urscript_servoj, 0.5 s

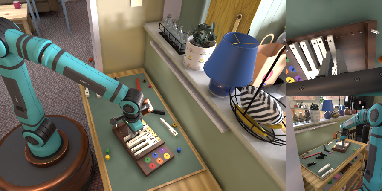R joints -4 -1 116 1 65 -50, 615 40 66, 1 1 -100, -81 59 0, 11. Camera 805 -502 863, -19 70 -68, 95 31 5
servoj([-0.0688, -0.0158, 2.0188, 0.0129, 1.1305, -0.8812])
rq_move(230)

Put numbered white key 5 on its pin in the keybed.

servoj([-0.0735, -0.0064, 2.0180, -0.0002, 1.1364, -0.8685])
rq_move(237)
